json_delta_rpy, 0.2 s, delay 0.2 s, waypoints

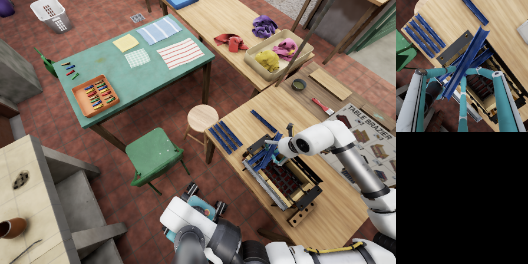R 486 -149 211, 15 9 -99, -4 -99 -10, 23, tips 0 -23 199, 11 11 197, -11 11 197. Base. Camera 101 24 973, 34 22 -91, 53 -85 -1

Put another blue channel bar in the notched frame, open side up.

{"arm": {"position": {"x": -28.3, "y": -42.4, "z": -18.0}, "rotation": {"roll": -0.6, "pitch": -1.0, "yaw": -15.9}, "grip": 0.05, "thumb": {"thumb_x": 0.0, "thumb_y": 12.4, "thumb_z": -3.8}, "index": {"index_x": -5.6, "index_y": -7.6, "index_z": -3.0}, "middle": {"middle_x": 4.9, "middle_y": -8.7, "middle_z": -2.8}}, "base": {"forward": 0.0, "left": -1.0, "turn_left": 0.0}}
